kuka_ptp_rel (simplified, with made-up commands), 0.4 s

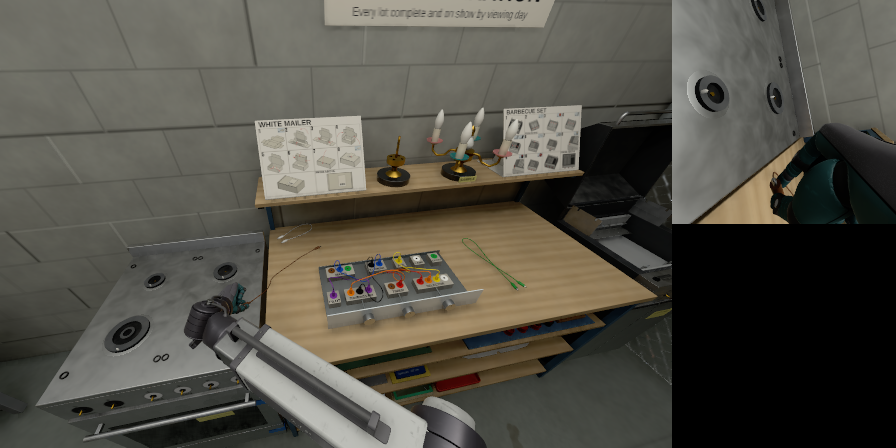R joints -47 87 43 -47 -64 26, 554 339 132, 24 -48 -84, 92 38 5, 0, tips 13 42 122, 16 62 122, 7 33 71, -8 29 64, -17 31 57. Torso joints 692. Base. Camera 37 153 825, 77 -18 -61, -23 -97 0

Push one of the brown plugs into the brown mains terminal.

PTP_REL {A1 -9.48, A2 0.22, A3 -11.0, A4 -3.92, A5 -9.05, A6 11.46}
